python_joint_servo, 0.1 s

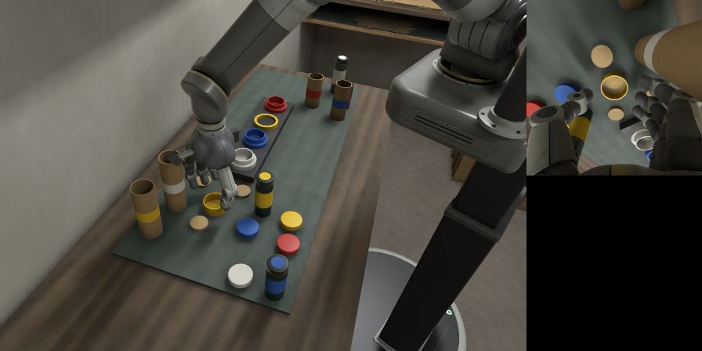R joints -78 57 -34 100 36 45 19, 395 437 75, 0 -1 -100, 97 -22 0, 74, tips 0 -49 176, 30 47 178, 0 48 178, -30 47 178. Torso joints 913. Base. Camera -109 875 720, 47 -58 -67, -74 -67 5
arm.servo_j([-1.368, 0.992, -0.585, 1.747, 0.624, 0.784, 0.333])
arm.gripper.move(0.074)
arm.move_thumb(0.000, -0.049, 0.176)
arm.move_index(0.030, 0.047, 0.178)
arm.move_middle(0.000, 0.048, 0.178)
arm.move_ring(-0.030, 0.047, 0.178)
torso.move(0.913)
base.move(0.000, 0.000, 0.000)

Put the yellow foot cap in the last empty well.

arm.servo_j([-1.360, 1.004, -0.573, 1.747, 0.652, 0.760, 0.339])
